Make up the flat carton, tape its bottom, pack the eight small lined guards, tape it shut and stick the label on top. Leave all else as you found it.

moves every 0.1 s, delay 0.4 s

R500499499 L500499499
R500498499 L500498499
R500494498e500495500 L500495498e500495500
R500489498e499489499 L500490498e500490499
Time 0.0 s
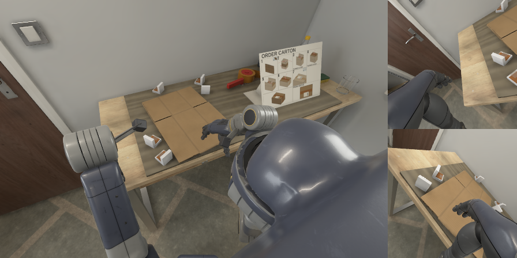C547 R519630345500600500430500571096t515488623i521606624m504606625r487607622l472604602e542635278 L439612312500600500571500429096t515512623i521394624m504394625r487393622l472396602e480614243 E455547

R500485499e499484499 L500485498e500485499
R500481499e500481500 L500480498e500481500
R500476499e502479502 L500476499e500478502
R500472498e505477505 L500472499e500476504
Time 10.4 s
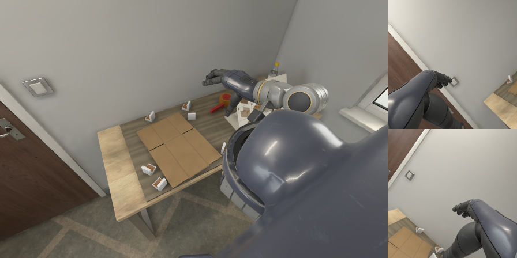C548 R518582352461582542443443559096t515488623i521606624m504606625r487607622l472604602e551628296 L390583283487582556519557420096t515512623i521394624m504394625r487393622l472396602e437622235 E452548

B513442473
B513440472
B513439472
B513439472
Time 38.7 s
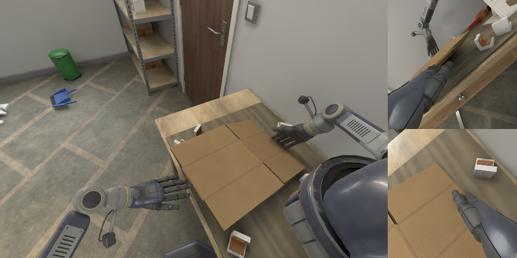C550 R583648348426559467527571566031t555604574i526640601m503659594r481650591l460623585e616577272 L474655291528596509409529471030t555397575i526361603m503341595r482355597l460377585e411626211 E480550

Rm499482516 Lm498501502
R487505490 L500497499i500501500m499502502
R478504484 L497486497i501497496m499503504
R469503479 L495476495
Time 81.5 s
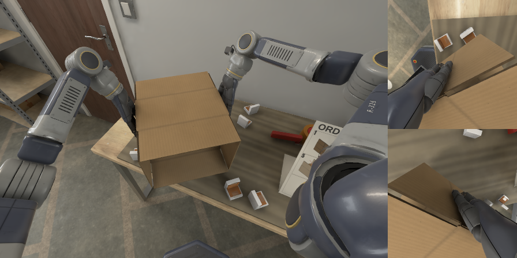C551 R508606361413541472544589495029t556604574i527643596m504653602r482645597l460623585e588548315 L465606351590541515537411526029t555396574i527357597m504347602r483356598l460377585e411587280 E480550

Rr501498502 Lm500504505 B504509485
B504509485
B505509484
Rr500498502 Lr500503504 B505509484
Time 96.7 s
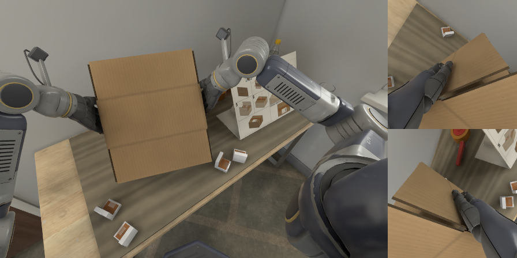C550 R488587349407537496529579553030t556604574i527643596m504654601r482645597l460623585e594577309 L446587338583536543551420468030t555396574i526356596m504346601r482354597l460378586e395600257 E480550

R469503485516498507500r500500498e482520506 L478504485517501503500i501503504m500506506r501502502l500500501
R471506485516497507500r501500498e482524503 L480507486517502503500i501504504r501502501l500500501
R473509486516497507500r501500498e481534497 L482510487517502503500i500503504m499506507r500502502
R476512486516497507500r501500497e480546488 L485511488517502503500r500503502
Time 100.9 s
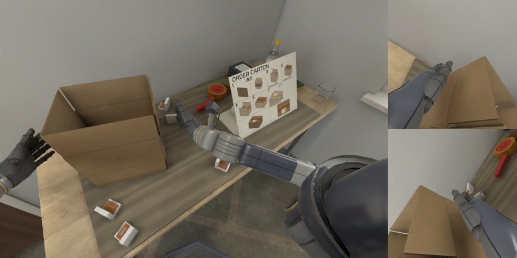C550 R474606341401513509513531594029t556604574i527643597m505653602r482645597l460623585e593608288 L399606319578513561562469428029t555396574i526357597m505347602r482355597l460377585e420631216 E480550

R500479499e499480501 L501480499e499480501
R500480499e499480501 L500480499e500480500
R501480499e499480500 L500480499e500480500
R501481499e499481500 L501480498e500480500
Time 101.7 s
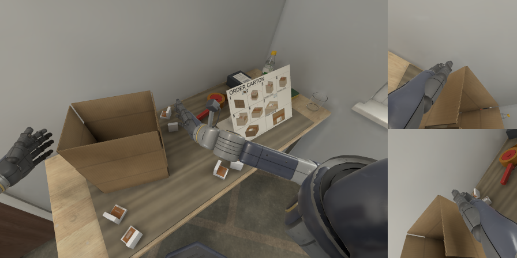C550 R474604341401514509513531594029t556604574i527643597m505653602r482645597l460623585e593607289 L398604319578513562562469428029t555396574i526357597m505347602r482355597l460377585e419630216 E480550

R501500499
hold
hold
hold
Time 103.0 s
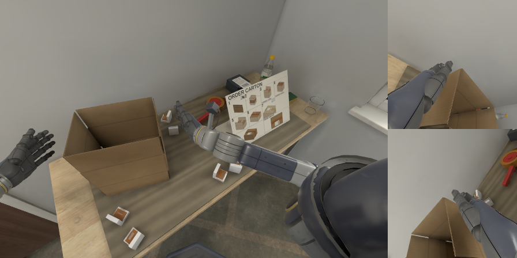C550 R474606341401513509513531594029t556604574i527643597m505653602r482645597l460623585e593608288 L399606319578513561562469428029t555396574i526357597m505347602r482355597l460377585e413626208 E480550

Le473468483
Le474466486
Le476466489
Le478466493
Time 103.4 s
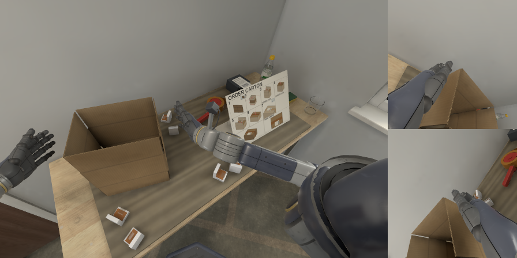C550 R474606341401513509513531594029t556604574i527643597m505653602r482645597l460623585e593608288 L399606319578513561562469428029t555396574i526357597m505347602r482355597l460377585e402617198 E480550

Le480466496
Le483468498
Le485471500
Le487473502
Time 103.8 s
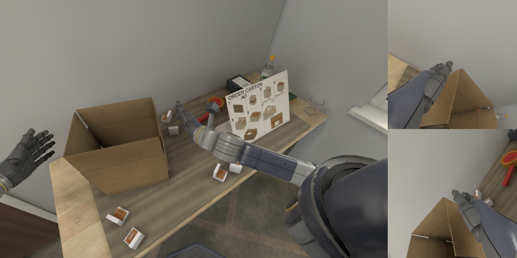C550 R474606341401513509513531594029t556604574i527643597m505653602r482645597l460623585e593608288 L399606319578513561562468428029t555396574i526357597m505347602r482355597l460377585e391602192 E480550

Le491480502
hold
hold
hold
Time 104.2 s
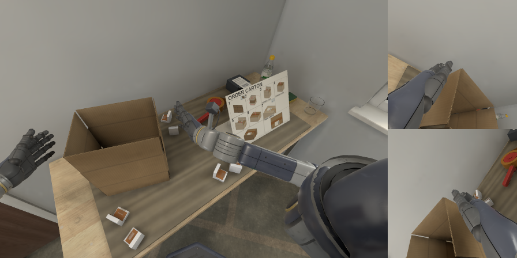C550 R474606341401513509513531594029t556604574i527643597m505653602r482645597l460623585e593608288 L398606319578513562562469428029t555396574i526357597m505347602r482355597l460377585e383588190 E480550

B502500499
L501500499 B511500495
B524499489
R500501503499500500500 L500501503 B536499485
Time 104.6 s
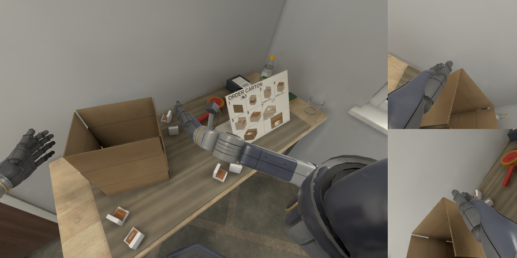C550 R474606341401513509513531594029t556604574i527643597m505653602r482645597l460623585e593608288 L399606319578513562562469428029t555396574i526357597m505347602r482355597l460377585e381583191 E480550

B542498483
B540498483
B532499486
B520500491
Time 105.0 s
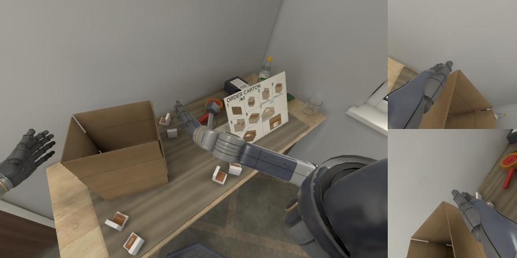C550 R474605342401513509513530594029t556604574i527643597m505653602r482645597l460623585e593608291 L398606320578513562562469428029t555396574i526357597m505347602r482355597l460377585e380584194 E480550

hold
hold
hold
hold
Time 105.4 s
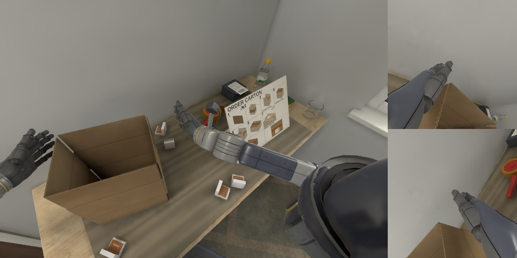C551 R475607340401514509513532594029t556604574i527643597m505653602r482645597l460623585e595607284 L399607318578513561562468428029t555396574i526357597m505347602r482355597l460377585e382583186 E480550

hold
hold
hold
hold
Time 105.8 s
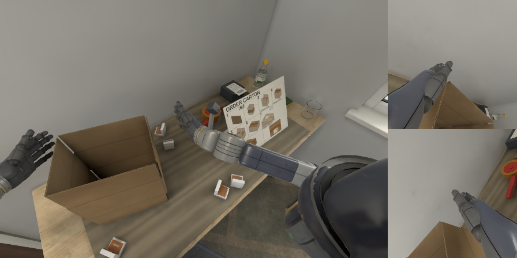C550 R475605341401513509513531594029t556604574i527643597m505653602r482645597l460623585e593608289 L398606319578513562562469428029t555396574i526357597m505347602r482355597l460377585e381583192 E480550

hold
hold
Re498504498
Re493514489
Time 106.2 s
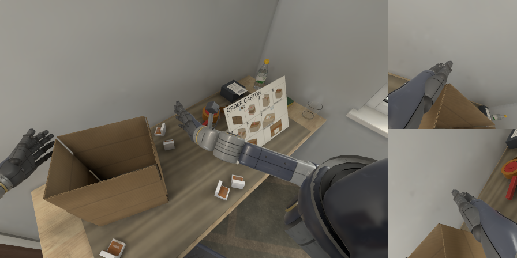C551 R475606341401514509513532594029t556604574i527643597m505653602r482645597l460623585e594607287 L399606319578513561562468428029t555396574i526357597m505347602r482355597l460377585e381583190 E480550

Re488522481
Re484525478
Re482524477
Re479523477
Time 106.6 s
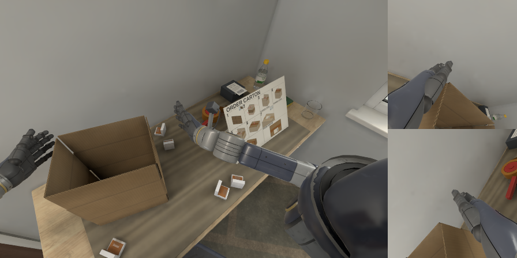C550 R474606341401514509513531594029t556604574i527643597m505653602r482645597l460623585e593608288 L399606319578513562562469428029t555396574i526357597m505347602r482355597l460377585e381583191 E480550

Re477522476
Re474521476
Re471520476
Re470517477
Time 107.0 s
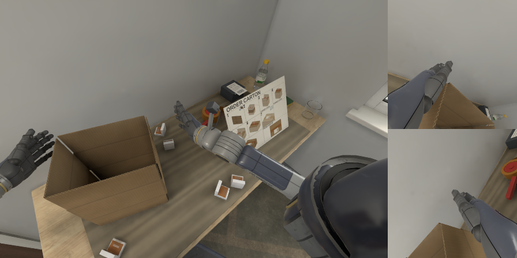C550 R474606341401513509513531594029t556604574i527643597m505653602r482645597l460623585e587618278 L399606319578513562562469428029t555396574i526357597m505347602r482355597l460377585e381583191 E480550

Re480510485
hold
hold
R502500500501499500500 L501499499500501501500
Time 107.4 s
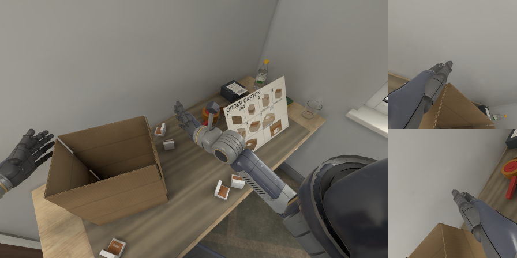C550 R474606341401513509513532594029t556604574i527643597m505653602r482645597l460623585e576627267 L399606319578513562562468428029t555396574i526357597m505347602r482355597l460377585e381583191 E480550

R504499500505494498500 L497499497502505505500
R506499499509490495500 L494498495505510509500
R508499499511488494500 L492498494506512511500
R508499499512487495500 L492498493506513511500
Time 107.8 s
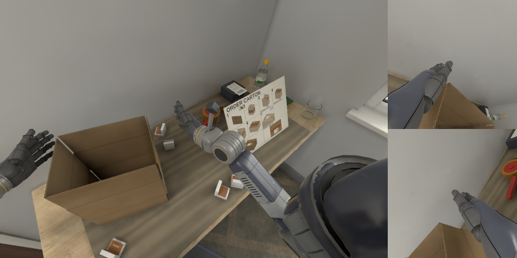C550 R475606341401514509513531594029t556604574i527643597m505653602r482645597l460623585e571630264 L399606319578513562562469428029t555396574i526357597m505347602r482355597l460377585e381583191 E480550

R508499500512486495500 L492498493506513511500
R507498499511487495500 L492498493506512511500
R507498499511487495500 L492498493506512512500
R507498500511488494500e527438535 L491498492506512511500
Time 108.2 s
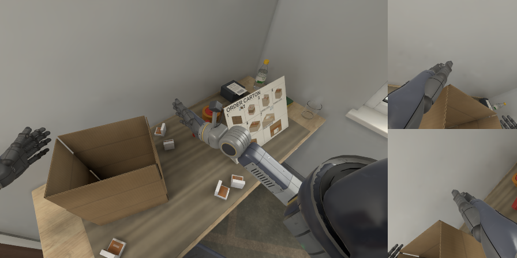C550 R477606341402520496500518598029t556604574i527643597m505653602r482645597l460623585e583623271 L396606316584520551554482418029t555396574i526357597m505347602r482355597l460377585e383589192 E480550

R508499502510490494500e508480511 L491498492505512510500
R506499500509490496500e495515493 L491498492505511509500
R505497497510488496500 L492498492505510509500
R506497497511487495500 L492498492505511510500e493492512
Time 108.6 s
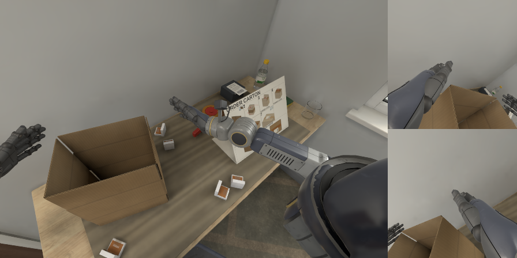C550 R479606340407530481480501598029t556604574i527643597m505653602r482645597l460623585e600601286 L392606313588531537539498408029t555396574i526357597m505347602r482355597l460377585e383592196 E480550

R506498498511487495500 L493498493506512511500e492490514
R506498499512487495500 L494498495506512512500
R506498499512487494500 L495498495506512512500
R506498498512487494500 L495498495505513511500
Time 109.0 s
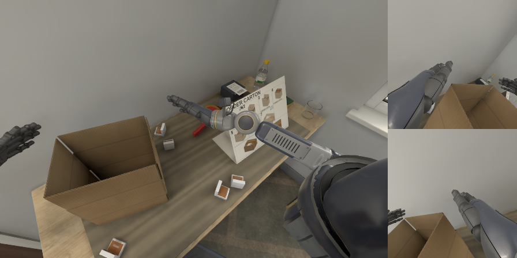C550 R482606340413541471464489593029t556604574i527643597m505653602r482645597l460623585e601598287 L388606309587542525523510403029t555396574i526357597m505347602r482355597l460377585e381591200 E480550

R506498498511487495500 L495498494505513511500
R506498498511487495500 L495497494506512511500
R506499498512487494500e497491514 L495498493506512511500
R506499498512487494500e498489515 L495498493506513511500
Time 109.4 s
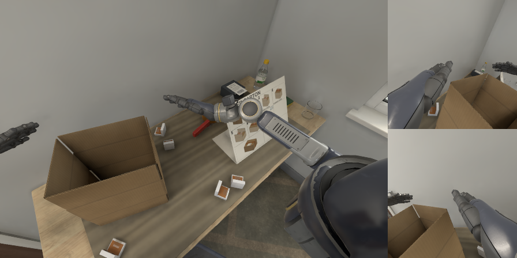C550 R485606339424554463445478581029t556604574i527643597m505653602r482645597l460623585e599601289 L384606306582555513502521402029t555396574i526357597m505347602r482355597l460377585e378588206 E480550

R506499498511487494500e497490514 L495498494506513512500
R505500498511487495500e496491513 L494498493505512512500
R505501498511487495500 L494498493505512511500
R506501497511487494500 L494498492506513511500
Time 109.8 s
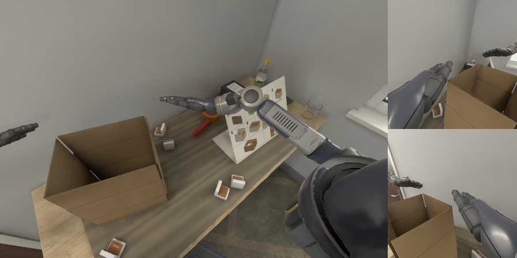C550 R488606339437566460429470563029t556604574i527643597m505653602r482645597l460623585e597599294 L381606304574568504479528406029t555396574i526357597m505347602r482355597l460377585e376584212 E480550

R506503497512488494500 L495498492506513511500
R506504497512487494500 L495498492506512511500e496486508
R506505497511487495500 L495499493505512512500e497486507
R506507497511487495500 L496499493505512512500
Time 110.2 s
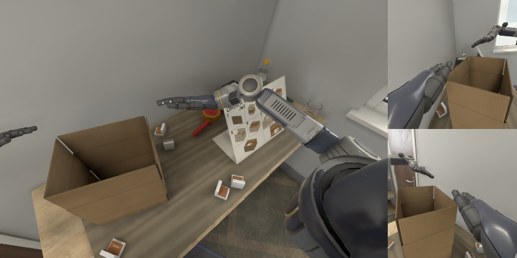C550 R490606338451578461415468542029t556604574i527643597m505653602r482645597l460623585e596595299 L378606301561579497457530415029t555396574i526357597m505347602r482355597l460377585e374580216 E480550

R506509497511487494500 L496499493506513511500
R506511497511487494500 L496500493506513511500
R507512497512487494500 L496500494506512511500
R506513496512487494500e498492507 L498500494506512511500
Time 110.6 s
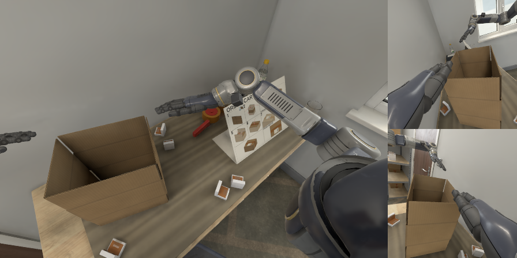C550 R493609337465588467407470519029t556604574i527643597m505653602r482645597l460623585e594591303 L375606298545589494437527427029t555396574i526357597m505347602r482355597l460377585e373575219 E480550

R506514496512487495500e498492506 L498501493506513512500
R506514496511487495500 L497501493505512512500
R506514496511488494500 L497502494505511511500
R506514496512488494500 L496504493505511510500
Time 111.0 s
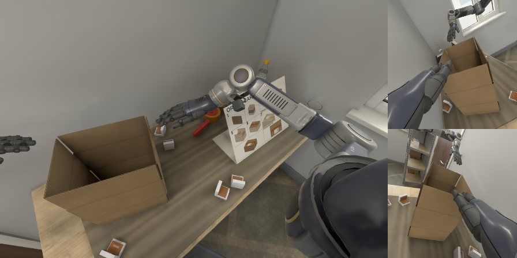C550 R496614337479595478403477495029t556604574i527643597m505653602r482645597l460623585e592589306 L372606295529596496420521443029t555396574i526357597m505347602r482355597l460377585e372572220 E480550

R506512497509490496500 L494510491504508507500e499498497
R503505498504494498500 L493520491502504503500e501504495
R501501499 L495529493
L498534496
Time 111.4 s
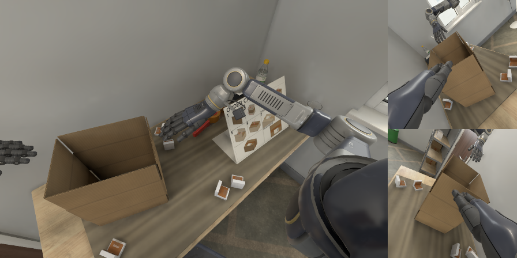C550 R499621336490599492404488473029t556604574i527643597m505653602r482645597l460623585e591586309 L369608293511599500409510460029t555396574i526357597m505347602r482355597l460377585e372570219 E480550

L500528499
L501514500
hold
hold
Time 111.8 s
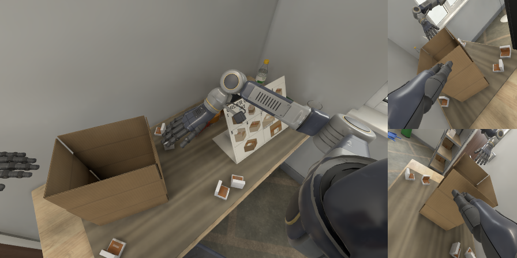C550 R500623336493600497407493465029t556604574i527643597m505653602r482645597l460623585e591585309 L367616290507600503406507466029t555396574i526357597m505347602r482355597l460377585e372572217 E480550

hold
R501499499
hold
R501499499 L501498499
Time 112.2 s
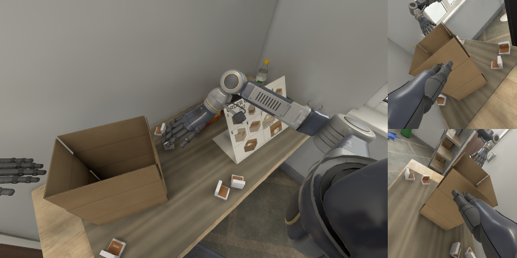C550 R500623336493600497406493465029t556604574i527643597m505653602r482645597l460623585e591585309 L366624290507600502406507466029t555396574i526357597m505347602r482355597l460377585e373576217 E480550

hold
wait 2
R487494494 L515493504e499497500
R473490489 L529489510e500498498
R468495487500500501500 L534496511e501503499
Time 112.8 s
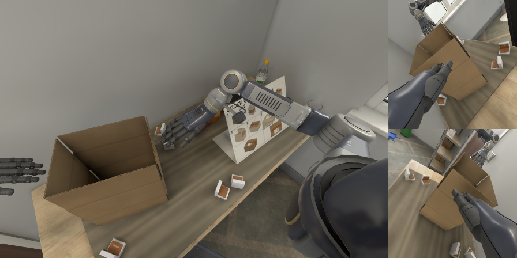C550 R500623336493600497406493465029t556604574i527643597m505653602r482645597l460623585e591585309 L366623290507600502406507466029t555396574i526357597m505347602r482355597l460377585e373576217 E480550

R468505487 L534506511501500498500e502509501
R470516487500500502500 L532516510501500497500
R474524488500500503500 L528523510501500498500
R481530488499500502500m500501498e489517499 L521529509501500498500m499499499
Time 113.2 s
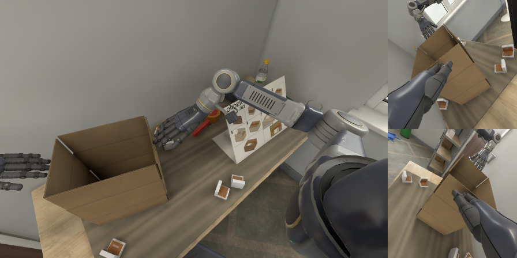C550 R492621333493600497406493465029t556604574i527643597m505653603r482645597l460623585e588584312 L374621293507600502406507466029t555396574i526357597m505347603r482355597l460377586e373575216 E480550

R489533487499500502500m500501499e494517495 L514533509m498500500
R499535487e501519489 L506535508500500499500m498501500
R506533486500499501500m503499502e505519485 L503534509501500498500m497503504
R508523489m504497504 L510524513502500495500m496504505
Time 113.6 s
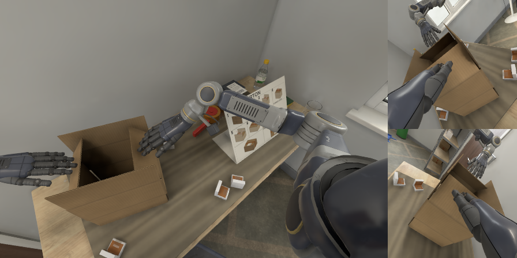C550 R480628328489599496407489466029t556604574i527643597m503653602r482645597l460623585e581588315 L386628298510599504407511466030t555396574i526357597m506346601r482355597l460377586e374581217 E480550

R508512493501499498500m504496505r500500501 L520514518503499491500m496506508
R507505495501499497500m504495506r501500501 L527509519503499490500m497505505r499501501e508515515
R507504496i502498502m503494507r502498502 L531507519503500491500m498505506e509514513
Rm503494507 L534506517503500492500m499505505e509514512
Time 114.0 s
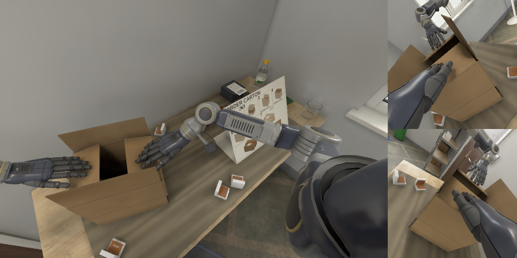C550 R479641323485599495407485467032t556604574i526644596m502658596r482646596l460623585e581596311 L390642302516598506407517467032t555396574i527356596m506343597r483354596l460377586e377589221 E480550

Ri501498502m503494507r501498502 L535506516503500494500e509513510
Ri501498502m502494507r501498503 L534505515502499495500m501500500e509512510
Ri501498503m502494507r500499502 L533505514502500494500m501498498l500502502e509512511
R503502499501499498500i500498503m501494507 L530508512502500495500m501497497e509511511
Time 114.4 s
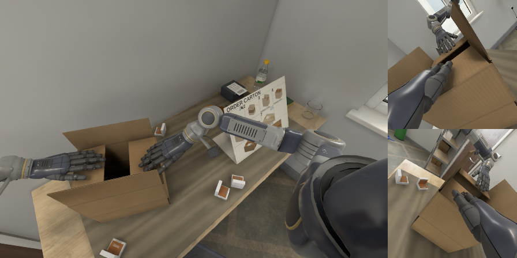C550 R480643322486599495407485467031t556604574i527644596m504656598r482646596l460623585e583598308 L403645310532594511411534468029t555396574i527356597m503347602r482355597l460377586e381596226 E480550

R503501499i500499502m501494507 L524512510502500496500t499500501m501498498l500500499
R504498498501500497500i500500501 L516514506502500497500
R505492497501501496500r500501499 L509516502
R510475495502504494500i500501498 L504512500
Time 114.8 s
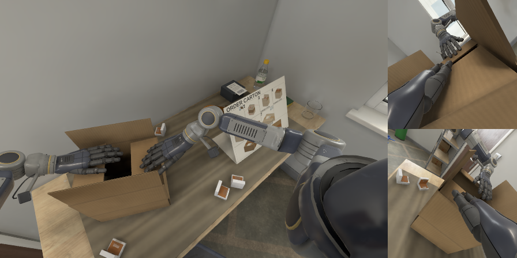C550 R481643322486599495407486467029t556604574i527643597m505654601r483644598l460623585e583598308 L415646316540591514415542469028t555396574i526356597m503349604r482355597l460377586e385601230 E480550

R514458492503507491500i499500499e511467512 L502507499500500500500
R511454488502509490500i499500500m499502498e506460516
R504457483501511491500i499499500m499504495e499461517 Lt501500500m500502503
R497461477501513491500i500503496m499504495 Lm500503503
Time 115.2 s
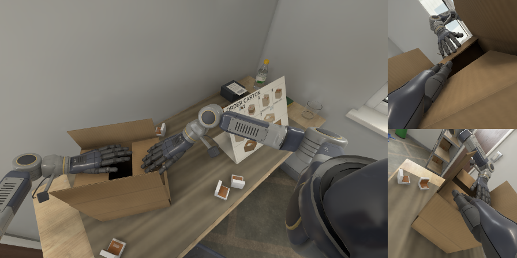C550 R482640321490599497406489468027t556604574i527642599m505650605r483645598l460623585e583596309 L422652320544588516417547470030t555396574i526356597m504346601r482355597l460377585e388605233 E480550

R492464472500515491500 Lm500503503
R490466470500516491500 Lt501500500
R490467469500516491500 Lm501503503
R487471468500516492500e459458519 Lt502501500e503504501
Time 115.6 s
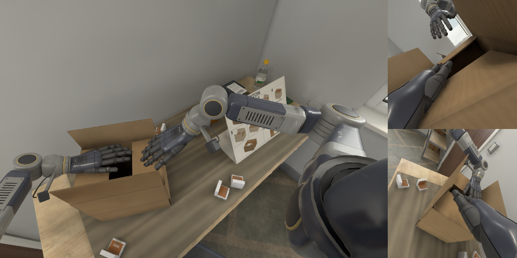C550 R486621315503600501402503483026t556604574i526639602m505652604r483645597l460623585e586581315 L422652320543589516417546470030t556396574i526356597m504345600r482355597l460377585e388605234 E480550

R484477466499515493500e453461516 Lm501503504
R478486461499514495500e443467512 Lt499500500
R473493457499513496500e434472507 Lt498499500
R472497456498512496500e431477500 Lt497499500
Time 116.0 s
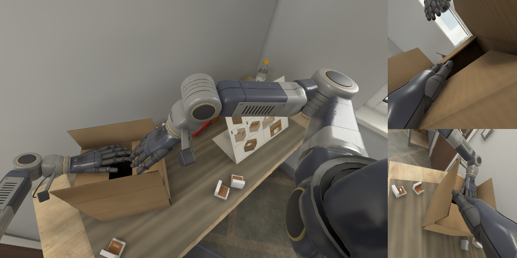C550 R482606302517599499402517506028t556604574i526640601m505653602r483645597l460623585e575564325 L422652320543589516417546470030t557396574i526356597m504346601r482355597l460377585e388605234 E480550

R471498456498512497500
R470501458499512497500 Lm501502502
R469504463499511498500
R465514473499506499500e449502482 Lt499500500
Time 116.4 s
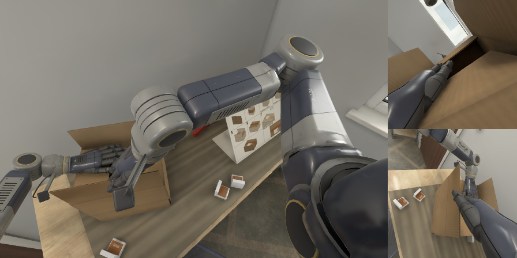C550 R471600285524597494406524525028t556604574i526640601m505653602r483645597l460623585e550549330 L422652320543589516417546470030t556396574i526356597m504347602r482355597l460377585e388606234 E480550

R463522485e462507485
R469518500e478509491 Lt498499500
R478510511
R489504510
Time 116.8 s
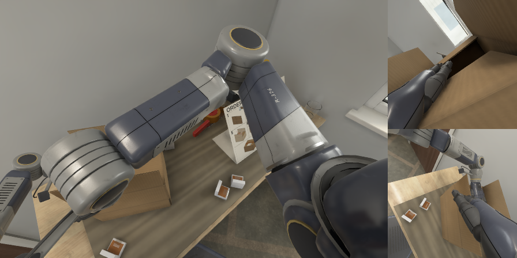C550 R458602268527596489413529540028t556604574i526640601m505653602r483645597l460623585e521543325 L423652320543589516417546470029t554396574i526356597m504347602r482355597l460377585e389605234 E480550

Lt502501500
R501500501 Lm501502502
Lt503501500
Lt501500501
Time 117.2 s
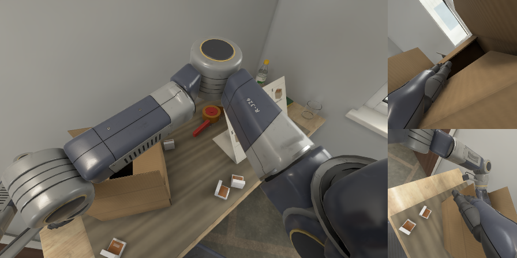C550 R445608268527595488413530540028t556604574i526640601m505653602r483645597l460623585e510546320 L423652320543589516417546469028t553395574i526356597m504347602r482355597l460377585e389605234 E480550

hold
R499501506 Lt500501500
R495502518 Lt500501500
R492507526r499500500 Lt501500500
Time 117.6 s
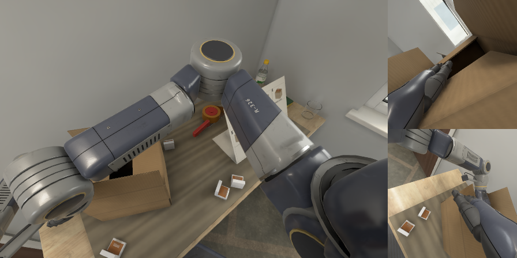C550 R445608268527596488413529540028t556604574i526640601m505653602r483645598l460623585e509546321 L423652320543589516417546469029t555396574i526356597m504347602r482355597l460377585e389605234 E480550

R492513527r498500499
R493519524500501500500r496501498e505511504
R494524521e505511504
R496528517r495502497e503514503
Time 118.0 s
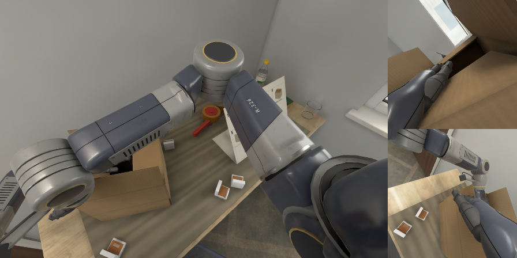C550 R443609272527596488413529540028t556604574i526640601m505653602r484644599l460623585e511547322 L423652321543589516417546469030t555397575i526356597m504347602r482355597l460377585e389605234 E480550

R498531513r494501499e501518502 Lm502501502
R499526507e498514500 Lt500500499
R501514502r497500500
Rm500499502r499499501 Lm502501501
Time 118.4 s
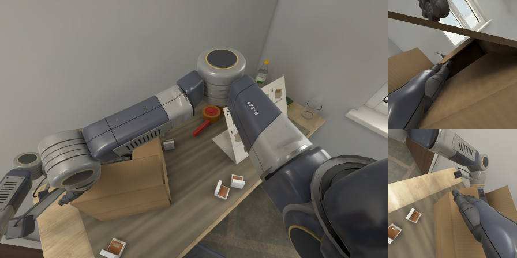C550 R439617282526596489413528540028t556604574i526640601m505653602r484645597l460623585e513552324 L422652321543589516417546470030t556396575i526356597m504347602r482355597l460377585e388605235 E480550

Rr501499501 Lt499499500
R501502500r502499502 Lt502500500
R509502503r503499502 Lt499500500
R524502509m499499501 Lt499500500
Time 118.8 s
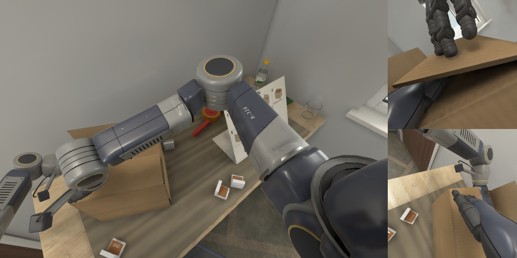C550 R438625285525596489413527541028t556604574i526640601m504654600r479646596l460623585e514556324 L422652320543589516417546470030t556396574i526356597m504346602r482355597l460377585e388605234 E480550

R535502513r501498502 Lt497499500
R540502515e535497511 Lt498499501m503502502
R535502513m495496504r498497503e529496507 L497500497t497499501
R523502509m495496505 L485490494t500500501m502503503e494494497
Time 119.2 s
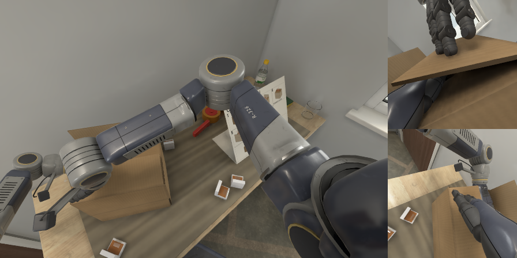C550 R441625286525596489412527540029t556604574i526640601m507656600r483647596l460623585e515556325 L423652321543589516417546470030t557397574i526356597m504346601r482355597l460377585e389605234 E480550

R512503504m494495506r497497503 L468484490500500500500t498499500e489487495
R505502500 L455486485500500501500m499500500e489484495
Rm496494506 L451491482500500502500t502501500m498499499e490486497
Rm497494507r499498503 L451491482499500502500t501501500e491484500
